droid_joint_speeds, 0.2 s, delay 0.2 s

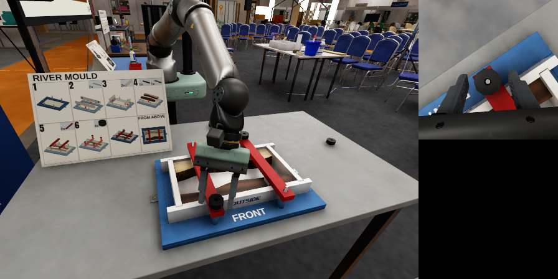R joints -12 63 -7 59 -16 38 50, 802 48 94, 39 -22 -89, -49 -87 0, 52. Torso joints 583. Base. Camera 1080 -55 437, -81 24 -53, 27 96 3

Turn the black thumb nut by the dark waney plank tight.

[1.00, 0.25, 1.43, -0.13, -0.15, 0.20, -2.52, 0.52, 0.000, 0.000, 0.000, 0.00]
